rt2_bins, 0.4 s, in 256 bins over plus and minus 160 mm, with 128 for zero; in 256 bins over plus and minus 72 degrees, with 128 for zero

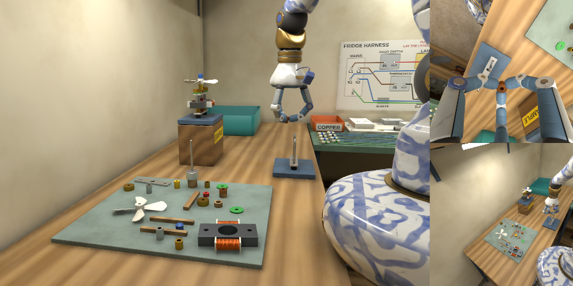R 347 -255 149, 1 1 -100, 99 16 1, 12, tips 0 -14 132, 13 7 132, -12 6 132. Base. Camera 211 558 290, 37 -90 -24, -92 -38 -1

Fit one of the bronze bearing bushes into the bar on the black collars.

0 117 95 75 128 128 128 255 128 128 128 128 128 128 128 128 128 128 128 128
